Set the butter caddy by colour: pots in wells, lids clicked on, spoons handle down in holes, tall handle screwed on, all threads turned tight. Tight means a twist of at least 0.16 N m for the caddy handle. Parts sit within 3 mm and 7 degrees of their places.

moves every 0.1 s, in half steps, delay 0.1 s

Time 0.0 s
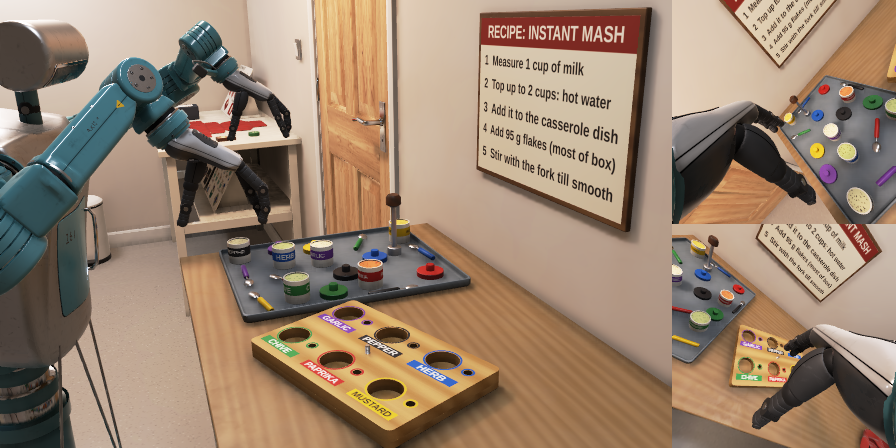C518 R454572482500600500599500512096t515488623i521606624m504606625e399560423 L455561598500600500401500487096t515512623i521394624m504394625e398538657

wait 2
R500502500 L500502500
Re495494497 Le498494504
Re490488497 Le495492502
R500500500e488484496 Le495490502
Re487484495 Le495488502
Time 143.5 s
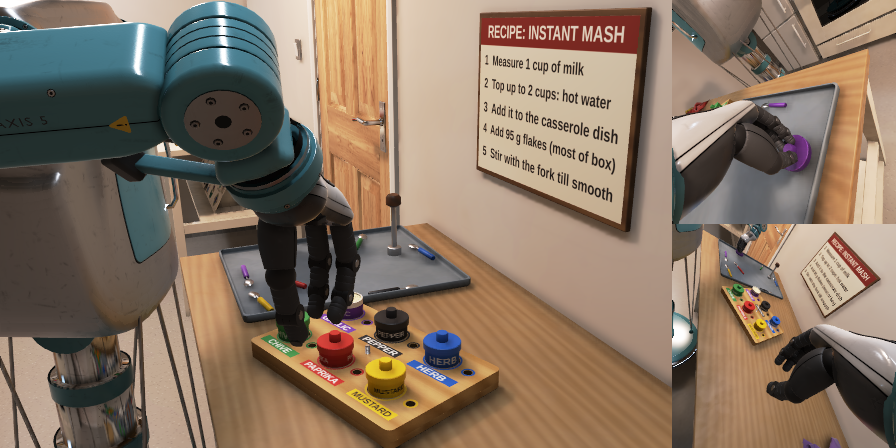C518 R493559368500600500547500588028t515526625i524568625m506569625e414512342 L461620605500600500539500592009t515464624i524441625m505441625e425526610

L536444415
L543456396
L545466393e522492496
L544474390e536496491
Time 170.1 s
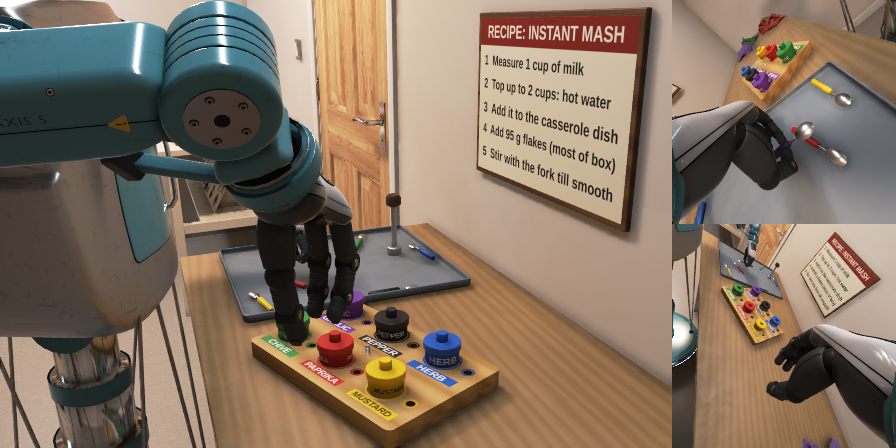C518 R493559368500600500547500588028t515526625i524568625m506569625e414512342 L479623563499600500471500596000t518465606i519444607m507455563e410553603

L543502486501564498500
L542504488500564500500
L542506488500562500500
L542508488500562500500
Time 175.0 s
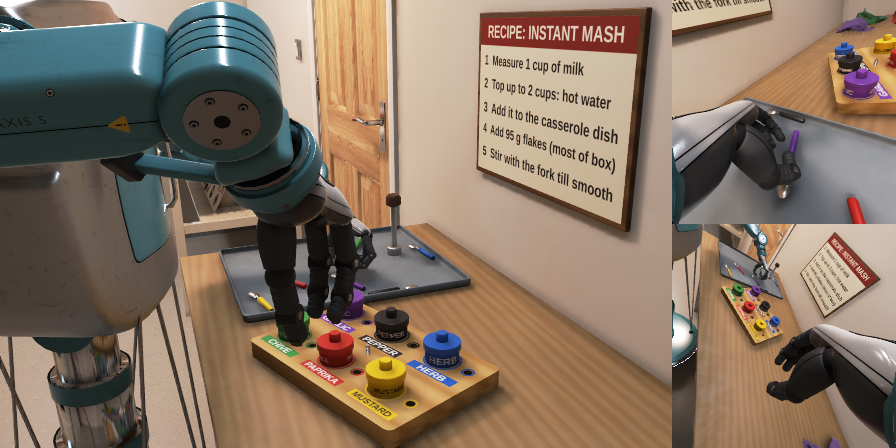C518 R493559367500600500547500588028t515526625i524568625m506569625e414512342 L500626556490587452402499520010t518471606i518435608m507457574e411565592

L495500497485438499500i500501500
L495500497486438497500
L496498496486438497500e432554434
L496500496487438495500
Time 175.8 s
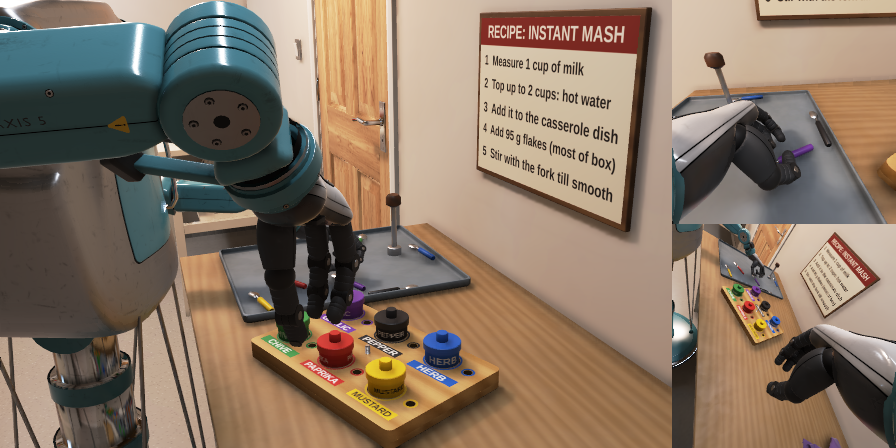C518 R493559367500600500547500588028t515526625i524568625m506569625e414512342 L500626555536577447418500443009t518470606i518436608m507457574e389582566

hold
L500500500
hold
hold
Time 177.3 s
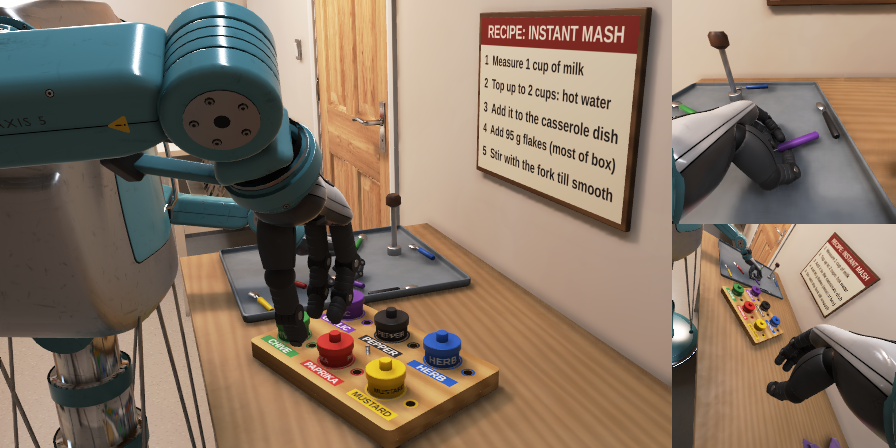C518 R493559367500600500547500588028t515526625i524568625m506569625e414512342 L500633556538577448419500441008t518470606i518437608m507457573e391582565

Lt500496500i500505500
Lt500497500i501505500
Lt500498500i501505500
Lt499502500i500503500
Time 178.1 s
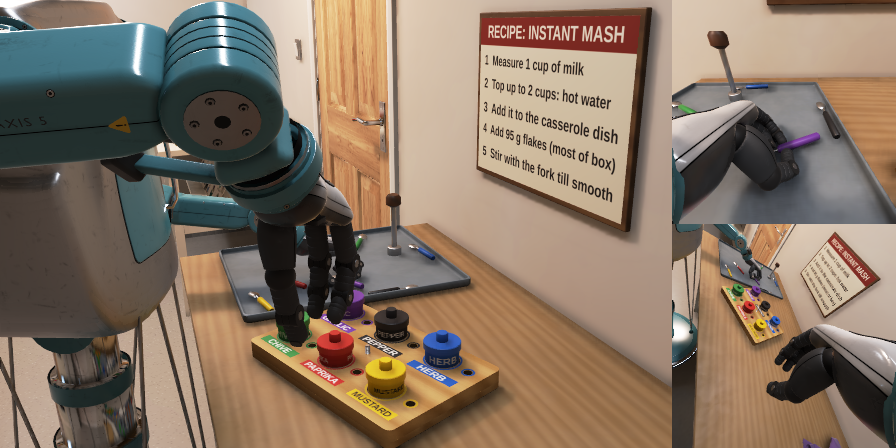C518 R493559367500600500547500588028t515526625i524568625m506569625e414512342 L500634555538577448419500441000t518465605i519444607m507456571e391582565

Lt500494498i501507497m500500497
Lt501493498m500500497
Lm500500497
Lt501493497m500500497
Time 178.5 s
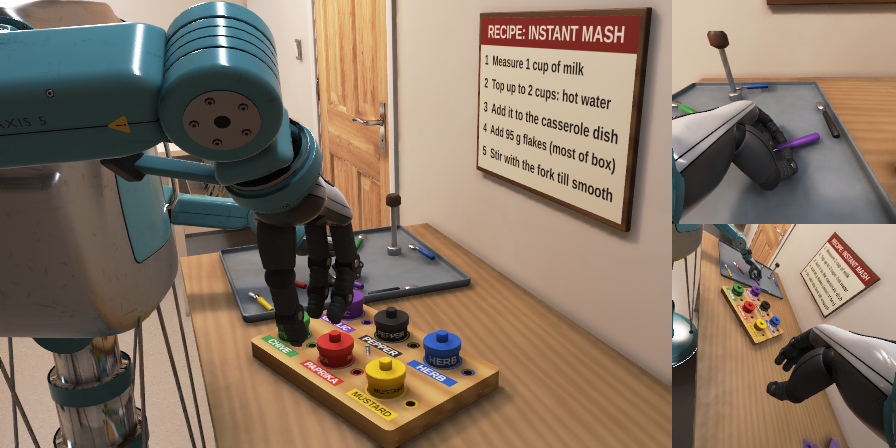C518 R493559367500600500547500588028t515526625i524568625m506569625e414512342 L500634555538577448419500441000t518465605i519444607m507456568e391582565

Lm500500497
L501496498501500503500
L511468496508506506500m500499498
L527434491518510513500t500495498m500499498
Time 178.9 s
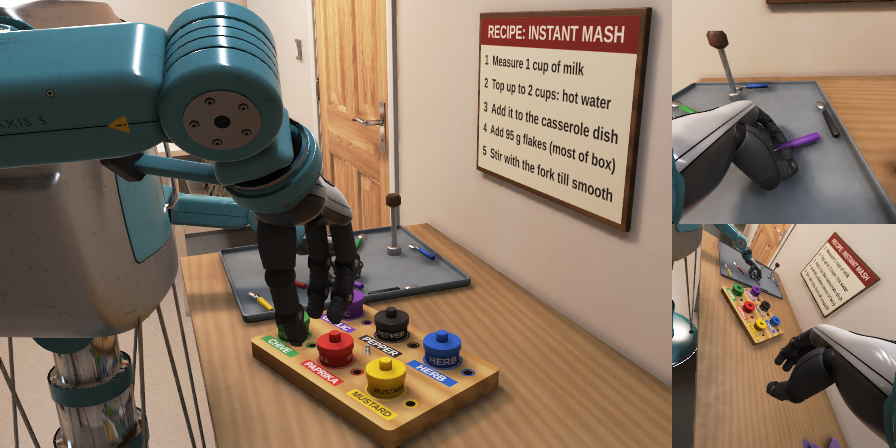C518 R493559368500600500547500588028t515526625i524568625m506569625e414512342 L500631555536579449418500442000t518465606i519444607m507456564e391583565

L558422482534516522500i501506497
L589428471544522529500t501496499i501505498
L608440463550524530500t501495498i501505497
L610450455551524528500t501494497i501506496
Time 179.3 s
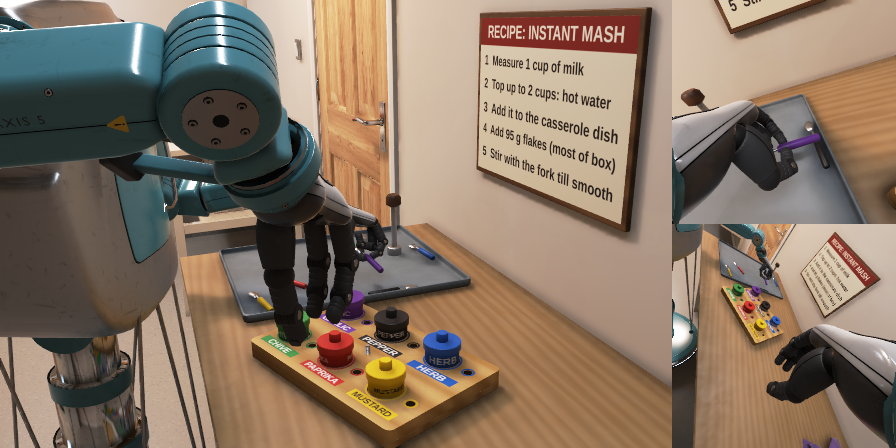C518 R493559367500600500547500588028t515526625i524568625m506569625e414512342 L516617550514595472411500454001t518465606i519444608m507455563e416583565

L608456442553524524500t501493497i502507496
L600460430554524523500
L575466408555524519500t501492496i502509496
L543470392554524516500e600448430
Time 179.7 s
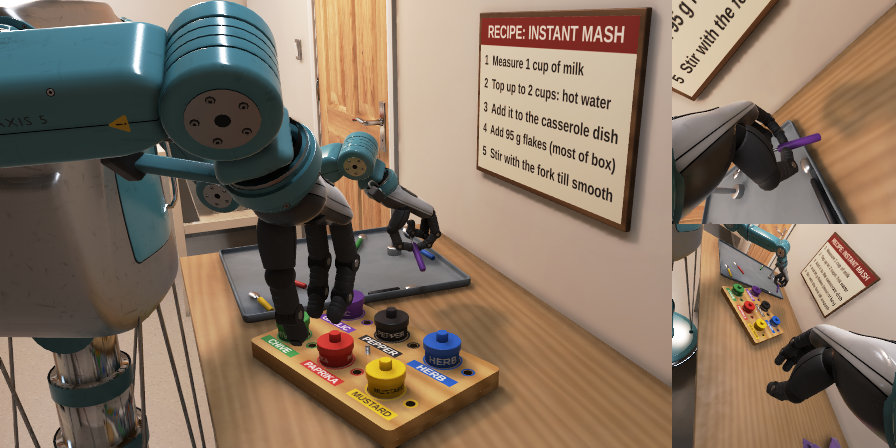C518 R493559368500600500547500588028t515526625i524568625m506569625e414512342 L535610536496599510404499471001t518465606i520444608m507455563e448575553

L497480386556524513500e561464437
L456490393557524511500t501492497i500508496e526488435
L423500399555524510500t501493497i499507496e498508436
L410504408556524508500i499508495e485514441
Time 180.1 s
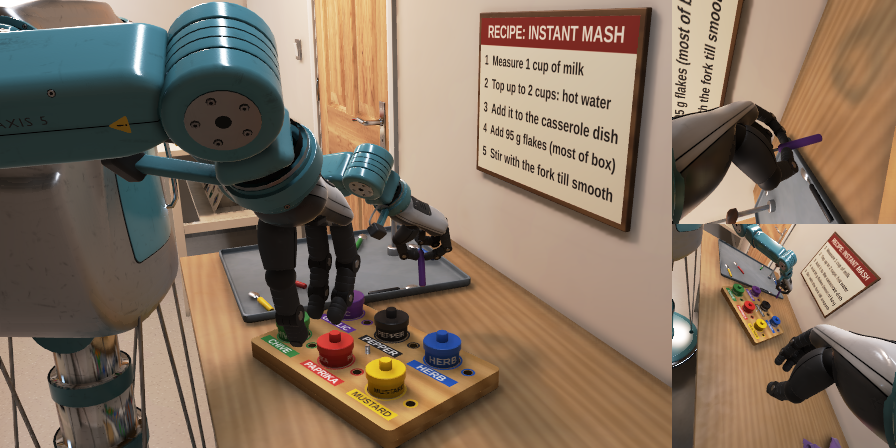C518 R493559367500600500547500588028t515526625i524568625m506569625e414512342 L526606513495583556401500490001t518465606i519444608m507455563e455571539

L402512419555524506500t501491496i500509495e478516446
L405516430552522504500i502508495e482510455
L428524452539516502500e491502469
L457528474524510501500e499498479
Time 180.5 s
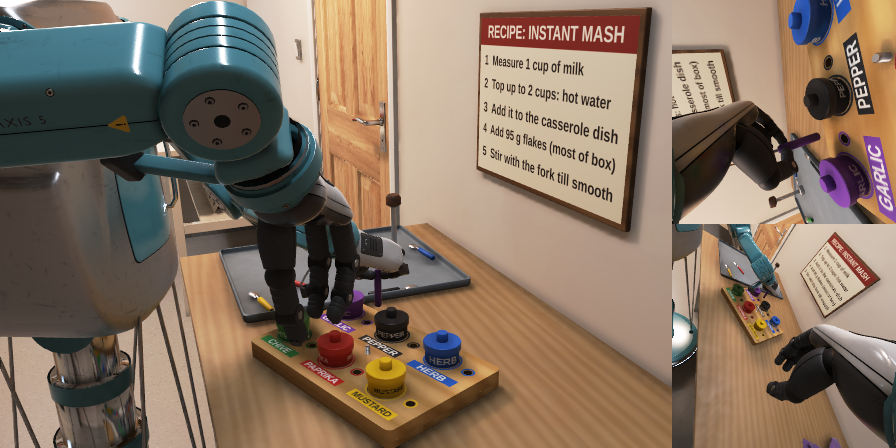C518 R493559367500600500547500588028t515526625i524568625m506569625e414512342 L510608502503561579400501504000t518465606i519444608m507455563e451573530

L480520490511504501500e503498490
L495508497
Lt501493497i500507496
Lt501496498i500505497
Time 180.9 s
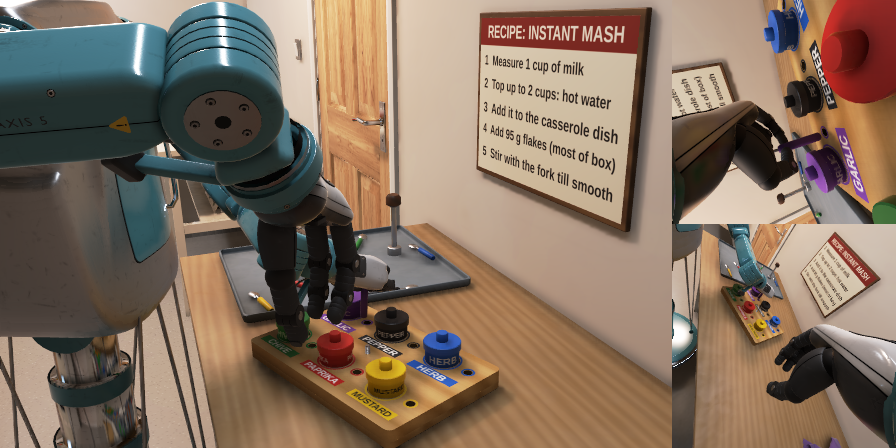C518 R493559368500600500547500588028t515526625i524568625m506569625e414512342 L507611501505557582400500506000t518465606i519444608m507455563e452573529

Lt501497499i500504498
hold
hold
hold
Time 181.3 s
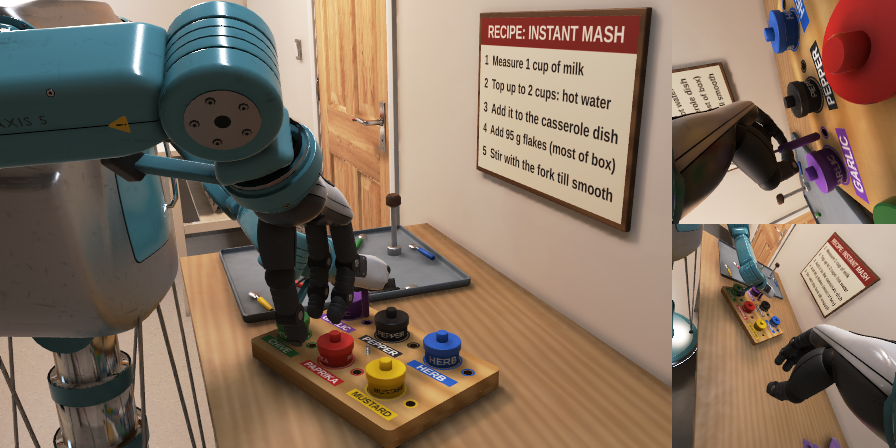C518 R493559367500600500547500588028t515526625i524568625m506569625e414512342 L507611501504558582400500506001t519466607i519444608m507455563e452573529

L501506498506500496500
L501510498510500494500e505494487
L499510497507500495500e507494490
L501510498t500495498e508494497
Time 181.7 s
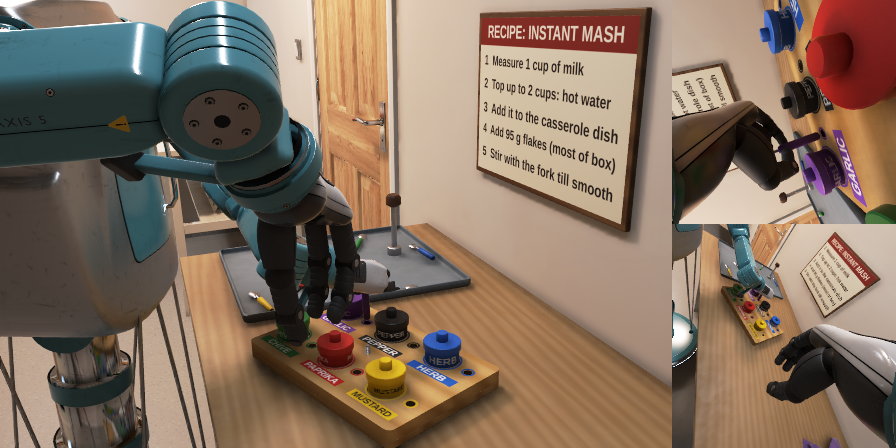C518 R493559367500600500547500588028t515526625i524568625m506569625e414512342 L507612501506553584400503505001t519466607i519444608m507455563e452572527

L500512500t500496498e505496498
L500512500e504496500
L500514500e505496498
L500516500e504496497
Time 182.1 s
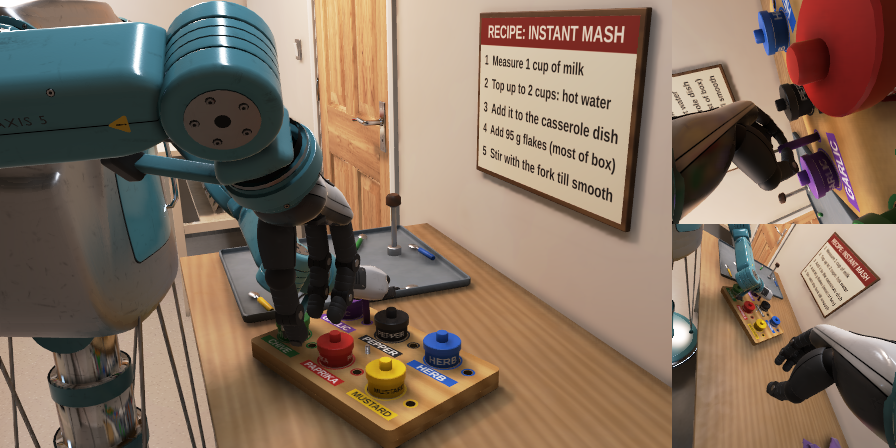C518 R493559367500600500547500588028t515526625i524568625m506569625e414512342 L507615501506553584400503505001t518466606i519444608m507455563e453571526

L500516500
L500514500
L500510500
hold
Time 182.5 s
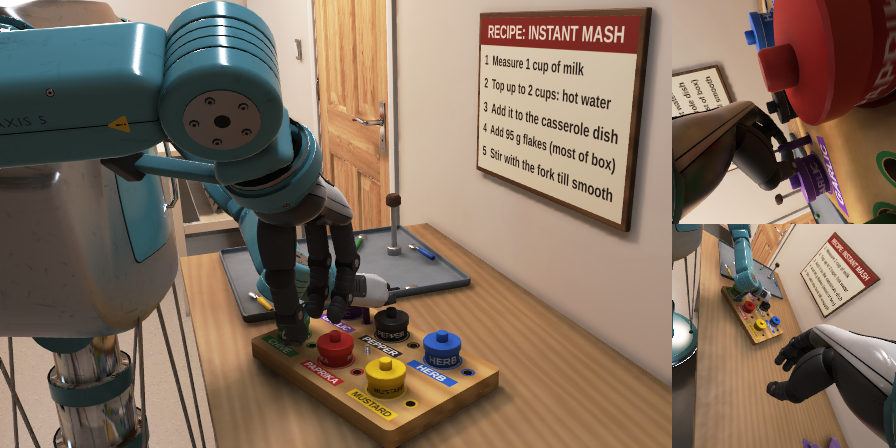C518 R493559367500600500547500588028t515526625i524568625m506569625e414512342 L507618501506553584400503505001t518466606i519444608m507455563e453571526

hold
hold
Lt500498500i500502499
Lt499500500i500501500
Lt500501500i500499500
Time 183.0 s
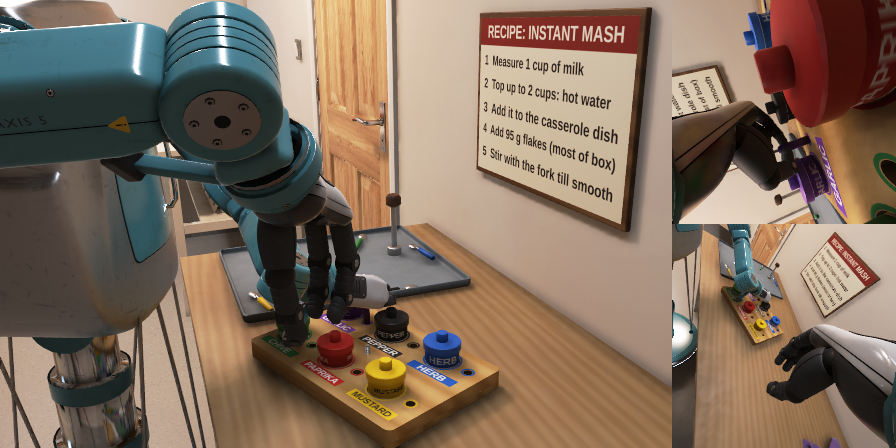C518 R493559367500600500547500588028t515525625i524568625m506569625e414512342 L507618501506553584400503505002t518467607i518444609m507455563e453571526

Lt500502500i500498500
Lt501503500i500498499
Lt500503500i499497499
Lt500503500i499494500m500501504
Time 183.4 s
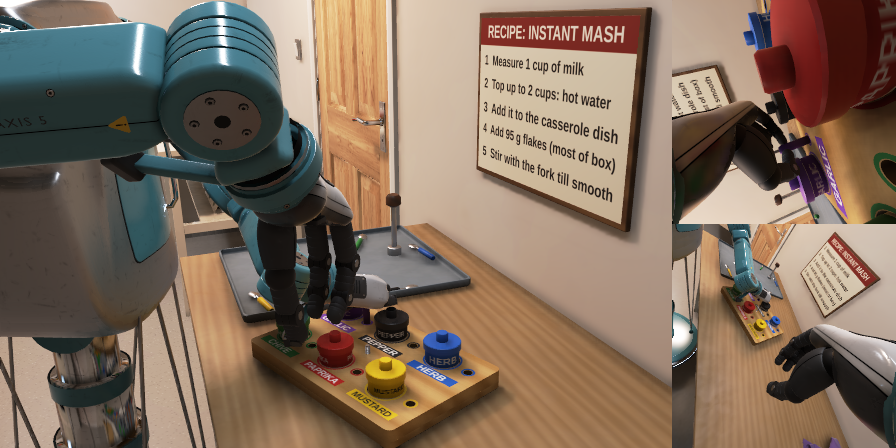C518 R493559367500600500547500588028t515526625i524568625m506569625e414512342 L507618501506553584400503505006t518469607i518441608m507455563e453571526

Lt499501500m500500506
Li500497500m500500506
Lt500499500m499500506
L499490488498500499500m499501505
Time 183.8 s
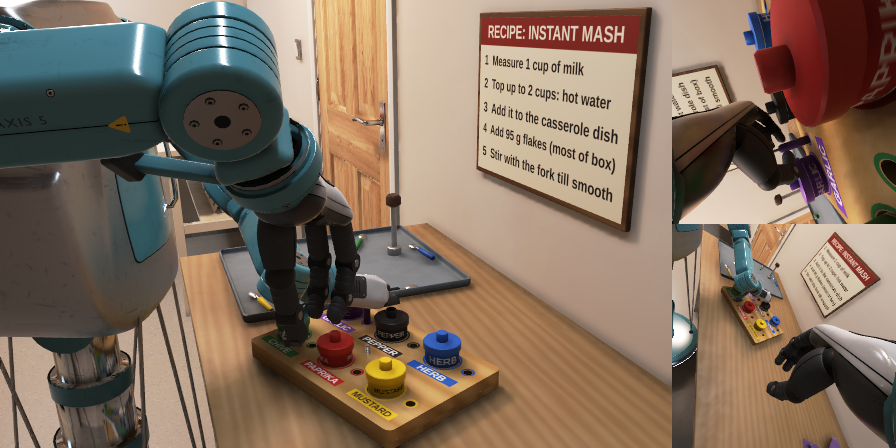C518 R493559367500600500547500588028t515526625i524568625m506569625e414512342 L507618501506553584400503505009t518470607i518436608m506456571e453571526

L497476470496500500500
L499458466483500503500m500500502e517486502
L501446485462500503500e528484548
L501438503449500503500e522490576
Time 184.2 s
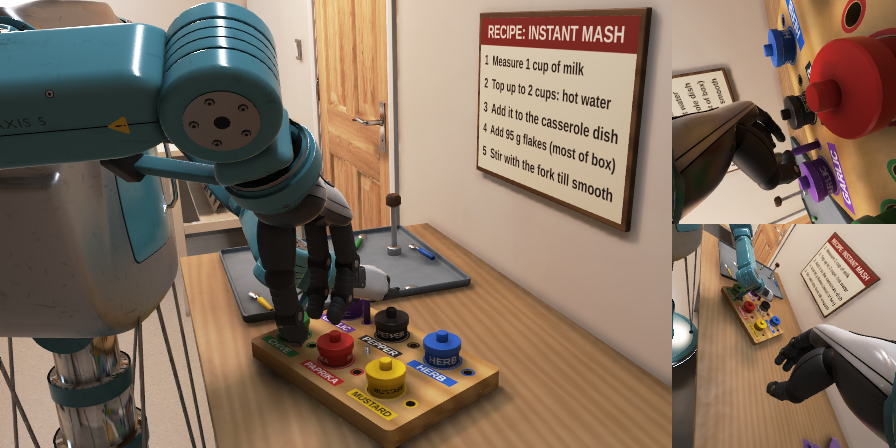C518 R493559367500600500547500588028t515526625i524568625m506569625e414512342 L507609495506569573400503505009t518470607i518436608m506457574e456569528

L500436509445500503500e510498577
L500436509445500503500e499502569
L503436508446500504500
L502438510445500506500
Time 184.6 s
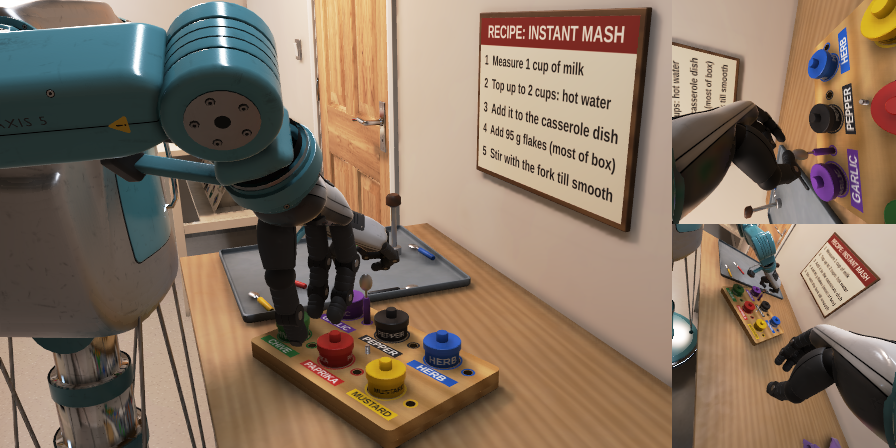C518 R493559367500600500547500588028t515526625i524568625m506569625e414512342 L507598495504590544400501505009t518470607i518436608m506457574e457569543

L502440510444500505500
L502442510447500502500
L500448509454500502500
L500464504468500502500
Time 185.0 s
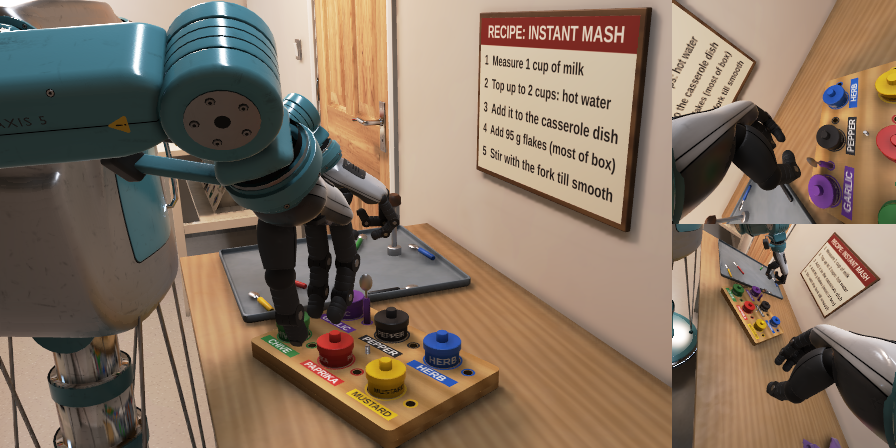C518 R493559368500600500547500588028t515526625i524568625m506569625e414512342 L507586496500600507400500505009t518470607i518436608m506457574e453570553

L501484503486500502500
hold
hold
L500500500500500500500
B499504499
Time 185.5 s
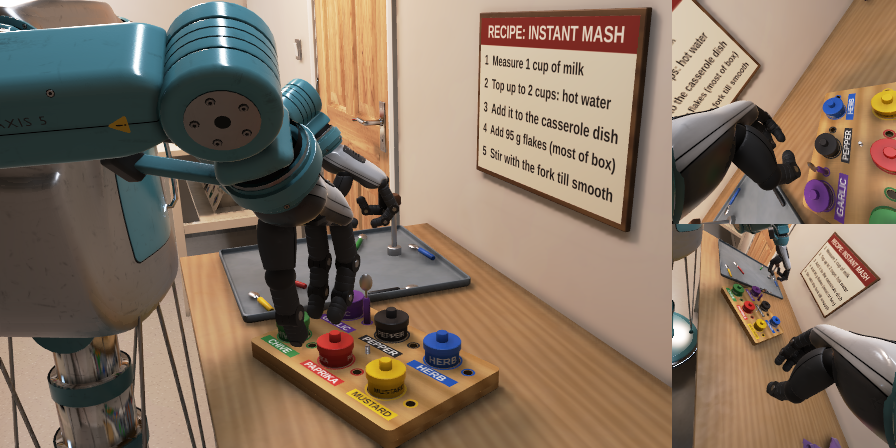C518 R493559367500600500547500588028t515526625i524568625m506569625e414512342 L507584496500600500400500506009t518470607i518436608m506457574e452571554

B495515495
B491530490
B487543486
B485550484
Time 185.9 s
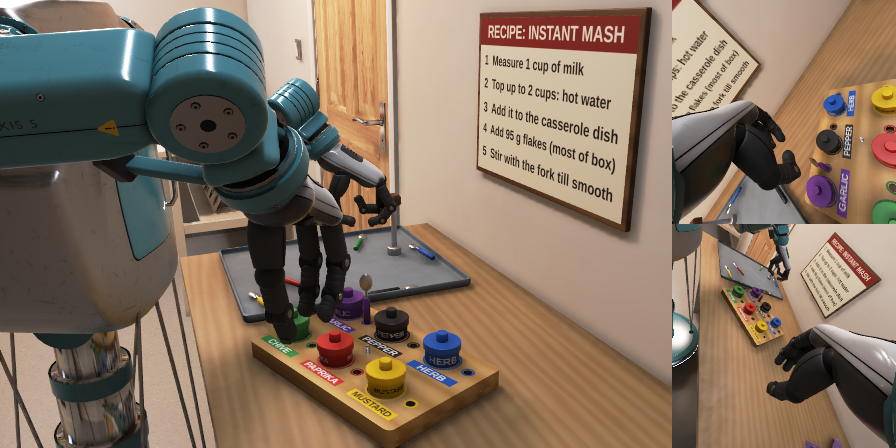C518 R488559374500600501549500587028t515525625i524568625m506569625e407512353 L505584502500600500400500508009t518470607i518436608m506457574e451571563

B485552483
B486548484
B488539487
B492526491
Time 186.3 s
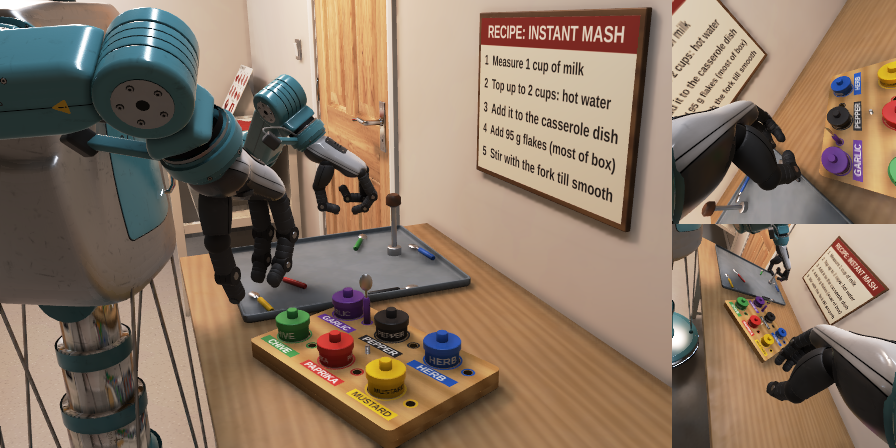C518 R474558393500600500554500584028t515526625i524568625m506569625e394512374 L498584521500600500401500513009t518470607i518436608m506457574e448571582

B497511496
hold
hold
hold
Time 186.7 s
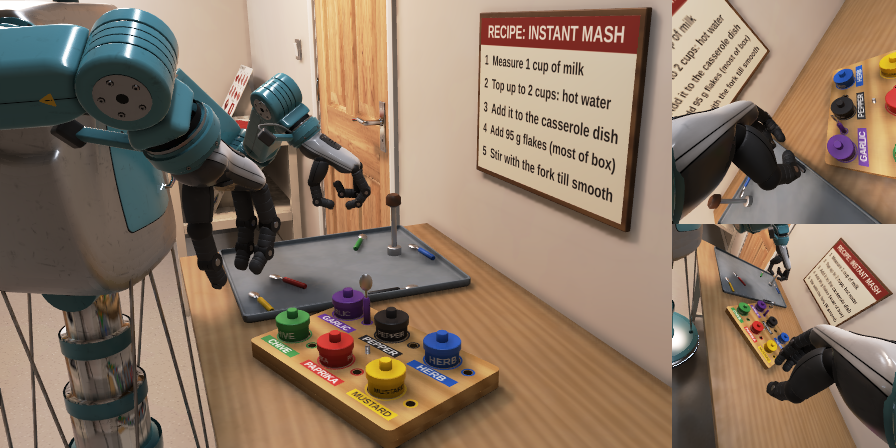C518 R473559395500600500554500584028t515526625i524568625m506569625e392512376 L498584522500600500401500514009t518470607i518436608m506457574e448571584

hold
hold
hold
hold
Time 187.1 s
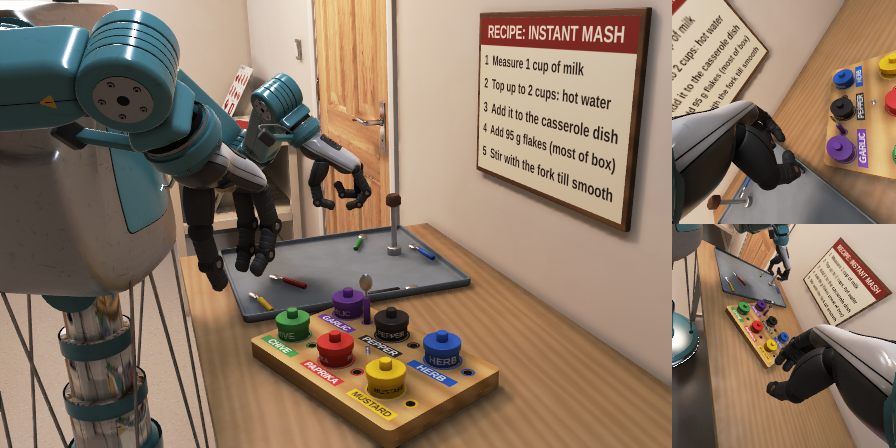C518 R473559395500600500554500584028t515526625i524568625m506569625e393512376 L498584522500600500401500514009t518470607i518436608m506457574e448571584

hold
R474496503500526500500 L503492533496500500500
R450494502500552500500 L506486568493502501500
R438496502498560499500 L506488599488502501500
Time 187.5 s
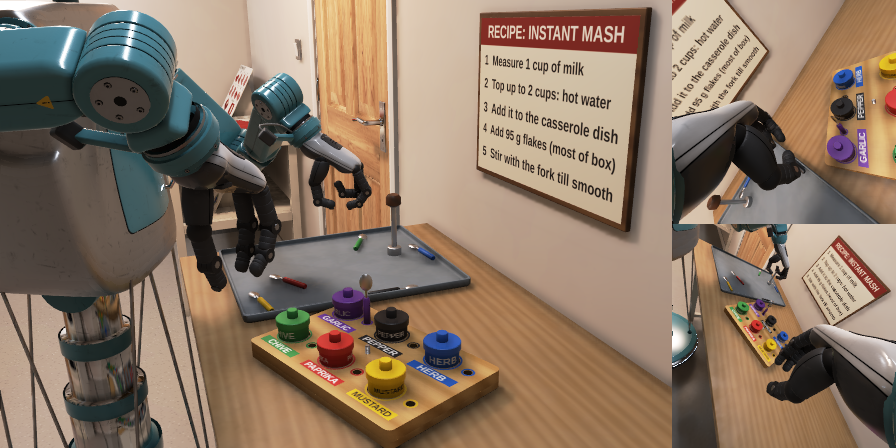C518 R468558395500600500569500573028t515526625i524568625m506569625e383510377 L499582529499600498401500514009t518470607i518436608m506457574e446571590

R446502504500554500500 L507496615486502502500
R469504504500532500500 L512506623487502503500
L512512623487502503500
L512516623486502502500
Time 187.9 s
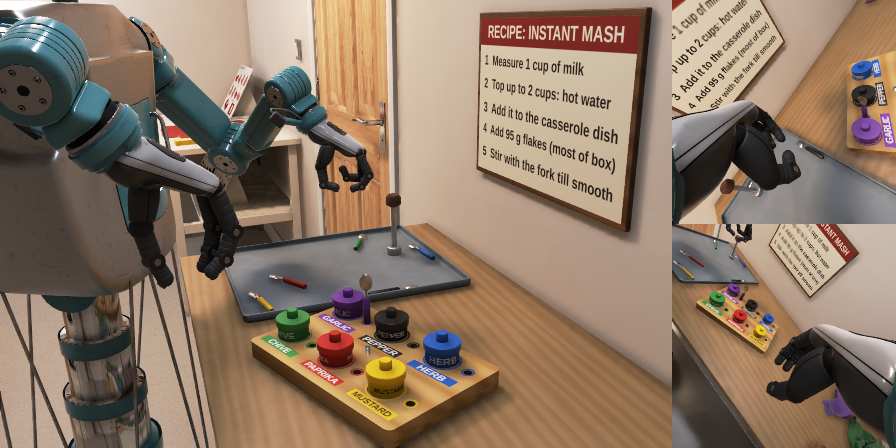C518 R461558396500600499585500553028t515526625i524568625m506569625e371507380 L501583553498599488401499516009t518470607i518436608m506457574e434568611

L510518622486502502500
L510524622487502503500
L511532620487502503500
L510540617487502503500
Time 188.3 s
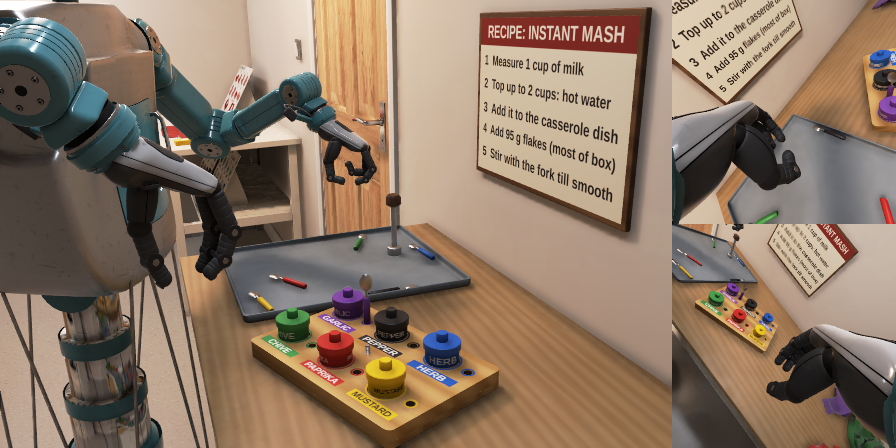C518 R461558396500600500585500553028t515526625i524568625m506569625e371507380 L503587576496598479402499518009t518470607i518436608m506457574e421562627

L509546615487502500500
L509554610487502500500
L508564605487502503500
L509578594487502503500
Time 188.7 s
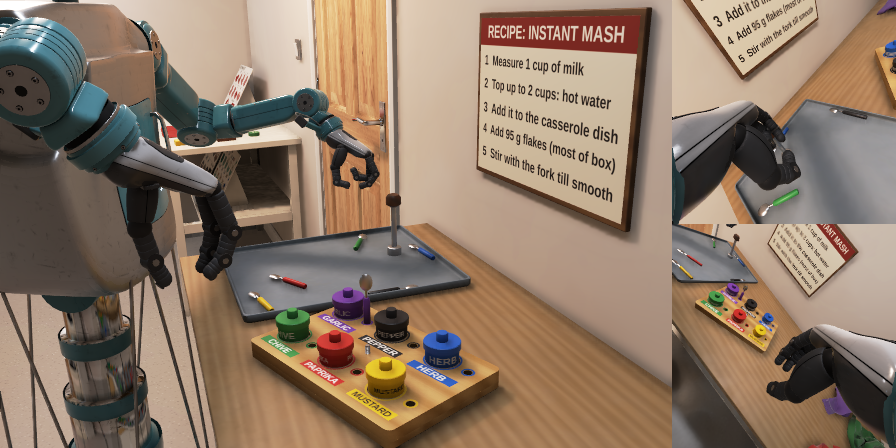C518 R461558396500600500585500553028t515526625i524568625m506569625e371507380 L506597599494595469402500519009t518470607i518436608m506457574e415558631

L509588581487502503500
L507598562487502503500
L503602544490502502500
L500588522495502502500
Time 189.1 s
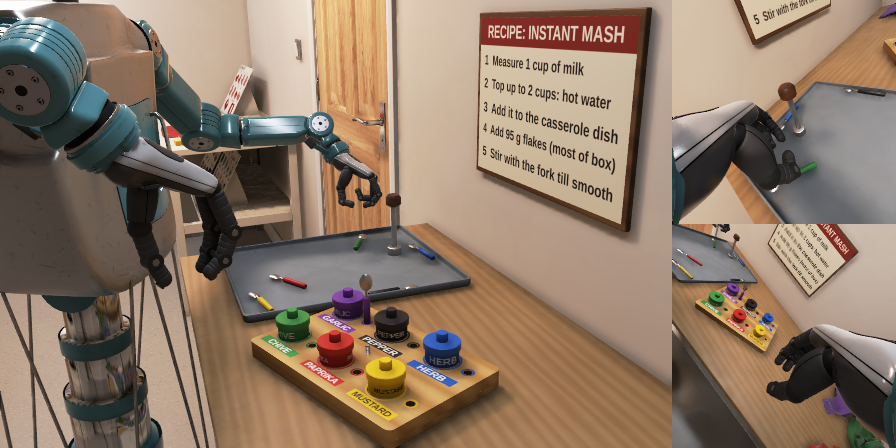C518 R461558396500600500585500553028t515526625i524568625m506569625e371507380 L508616615492591459402500521009t518470607i518436608m506457574e421563625

L500564509497502501500
L499534502
hold
hold
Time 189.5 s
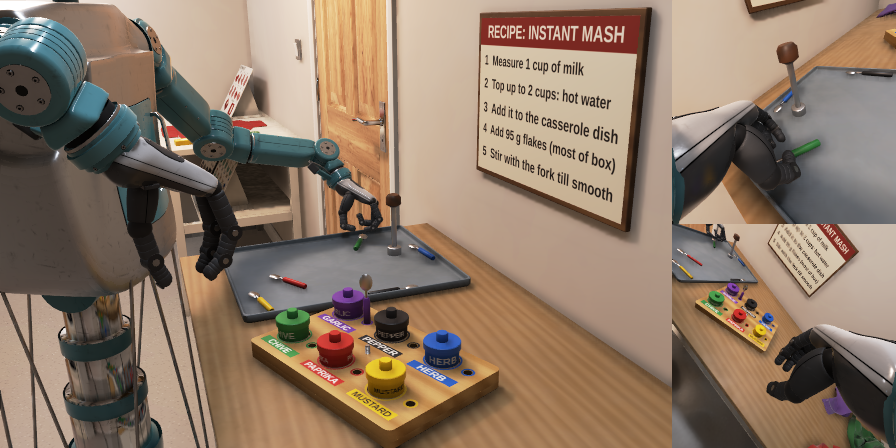C518 R461558396500600499585501553028t515526625i524568625m506569625e371507380 L507627616491590457402500522009t518470607i518436608m506457574e425565621

hold
hold
hold
hold
L501520498499500502500
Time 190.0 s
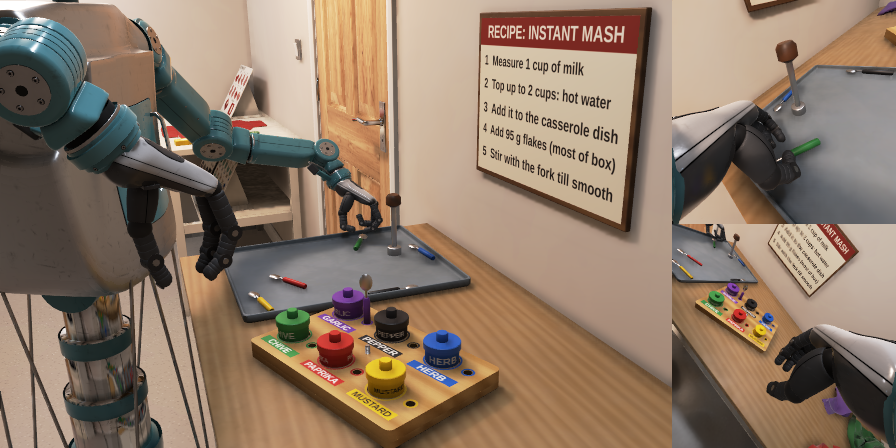C518 R461558396500600500585501553028t515526625i524568625m506569625e371507380 L507627616491590457402500522009t518470607i518436608m506457574e425565621

L501538498
L502536496
L500524500
L500512500
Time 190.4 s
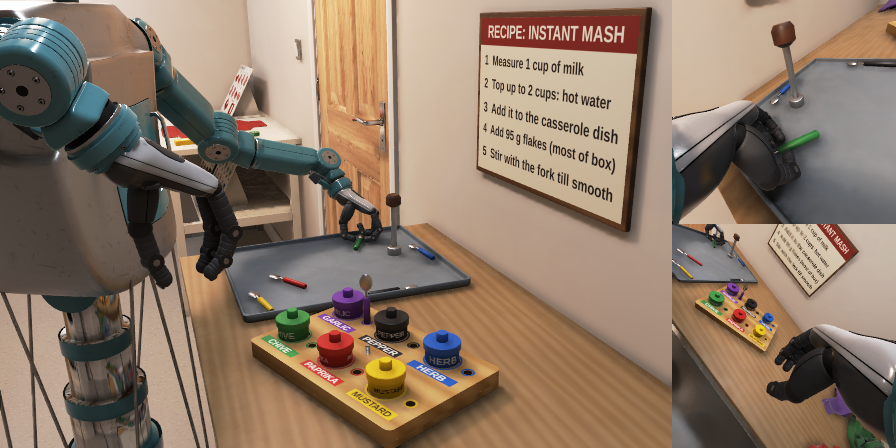C518 R461558396500600500585501553028t515526625i524568625m506569625e371507380 L508634616490590457402500522009t518470607i518436608m506457574e429566618

hold
Lt499500500
Lt499497500i500503500
Lt499495500i500505500
hold
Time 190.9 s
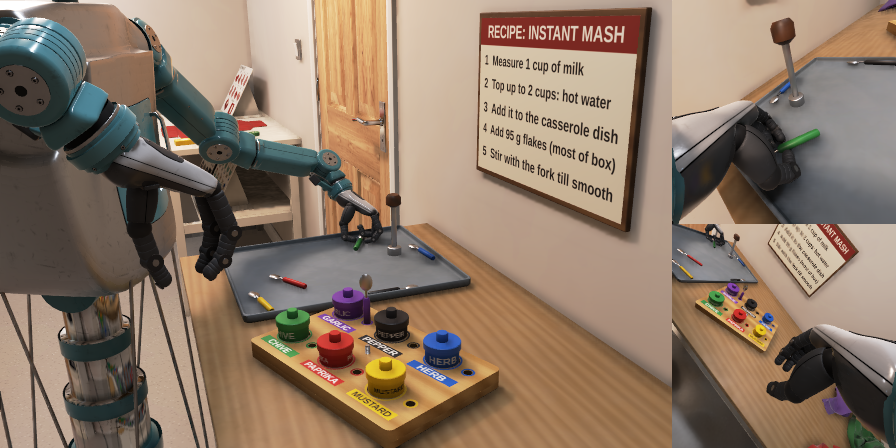C518 R461559396500600500585500553028t515526625i524568625m506569625e371507380 L508634616490590457402500522005t518468606i518439608m506457574e429566618

Li500505500
Li501505500
Lt500503500i500501500
Lt500499498i500502498m500500499
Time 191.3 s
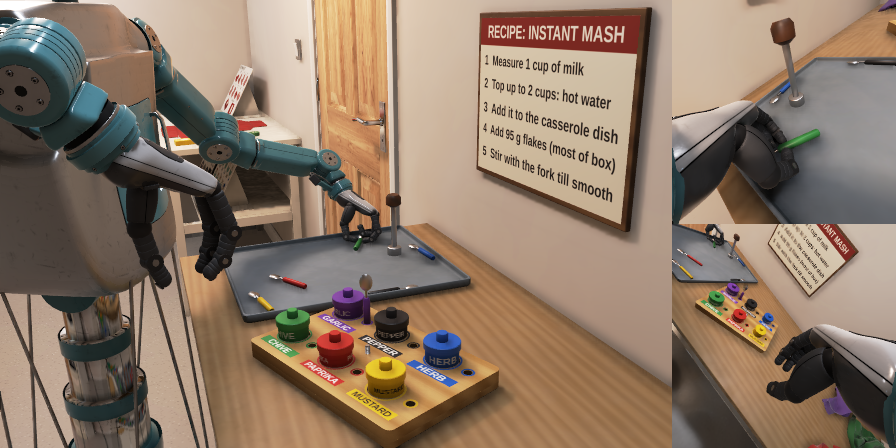C518 R461559396500600500585500553028t515526625i524568625m506569625e371507380 L508634616490590457402500522002t518466606i519442608m506457574e429566618

Lt500495497i501504497m500500497
R500500500 Lt500493497i501506497
Lm500500497
Lt500493498i501507498m500500497
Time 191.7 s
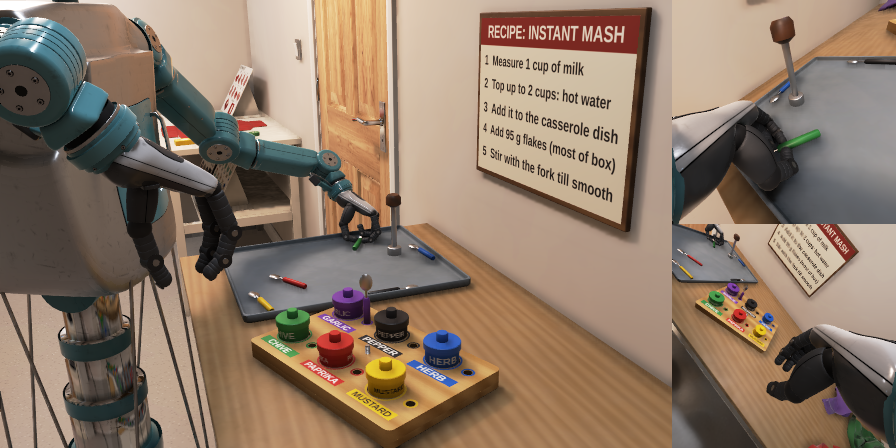C518 R461559396500600500585500553028t515526625i524568625m506569625e371507380 L508634616490590457402500522000t518465605i519444606m506456571e429566618

Lm500500497
Lt500492497m500500497
Li501507497m500500497
hold
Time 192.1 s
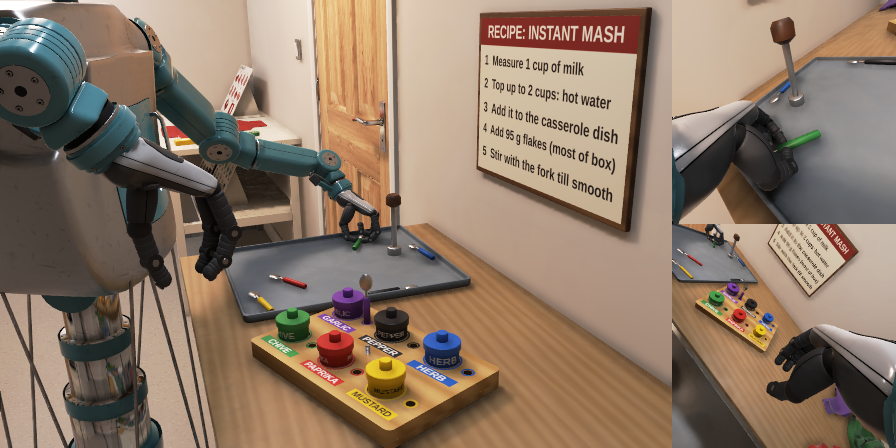C518 R461559396500600500585500553028t515526625i524568625m506569625e371507380 L508634616490590457402500522000t518465606i519444607m506456567e429566618

L498498499t501492496m500500497
L499468497507508499500
L500430491513520496500t501493497i501506497m500499498
L500400473521534493500t501494497i501505497m500499498
